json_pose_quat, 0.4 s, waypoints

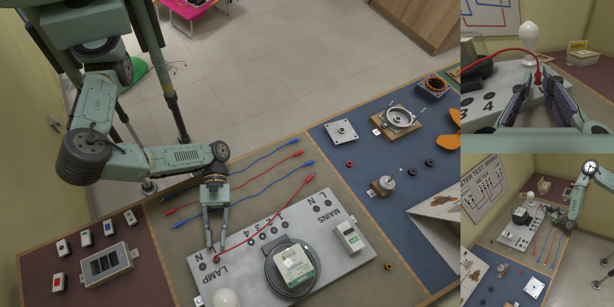R 763 146 66, 95 -30 -13, -30 -95 0, 21. Base. Camera 958 147 836, -49 13 -86, 33 94 -4
{"arm": {"position": [0.763, 0.146, 0.066], "rotation": [0.101, 0.743, -0.112, 0.652], "gripper": 0.021}, "base": [0.000, 0.000, 0.000]}

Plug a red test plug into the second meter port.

{"arm": {"position": [0.714, 0.194, 0.098], "rotation": [0.072, 0.829, -0.248, 0.496]}}
